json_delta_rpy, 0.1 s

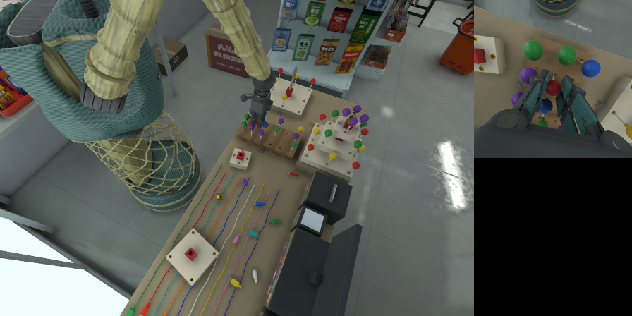R 625 -194 919, 0 -1 -100, 53 85 0, 24. Base. Camera 456 -845 1704, 6 51 -86, 100 -9 2

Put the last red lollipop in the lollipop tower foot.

{"arm": {"position": {"x": -0.2, "y": 0.0, "z": 7.0}, "grip": 0.17}}
